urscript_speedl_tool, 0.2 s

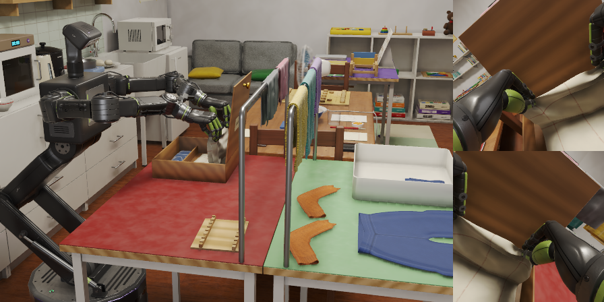R -41 591 2049, 45 89 4, 88 -43 -20, 0, tips 15 37 125, 21 50 125, 5 49 125, -12 46 122, -28 49 109. L -4 589 2217, 40 89 -22, -88 44 19, 0, tips 15 -35 126, 21 -48 125, 3 -48 126, -12 -47 122, -27 -49 109. Base. Camera 1527, 0 30 95, 100 1 0

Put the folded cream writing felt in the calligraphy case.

speedl(in_tool([-0.006, -0.074, 0.054, 0.11, 0.00, 0.01]), a=5) # right
rq_move(255) # right
set_thumb([0.000, 0.000, 0.000]) # right
set_index([0.000, 0.000, 0.000]) # right
set_middle([0.000, 0.000, 0.000]) # right
set_ring([0.000, 0.000, 0.000]) # right
set_little([0.000, 0.000, 0.000]) # right
speedl(in_tool([-0.007, 0.073, 0.051, -0.12, -0.02, -0.01]), a=5) # left
rq_move(255) # left
set_thumb([0.000, 0.000, 0.000]) # left
set_index([0.000, 0.000, 0.000]) # left
set_middle([0.000, 0.000, 0.000]) # left
set_ring([0.000, 0.000, 0.000]) # left
set_little([0.000, 0.000, 0.000]) # left
set_base([0.000, 0.000, 0.00])
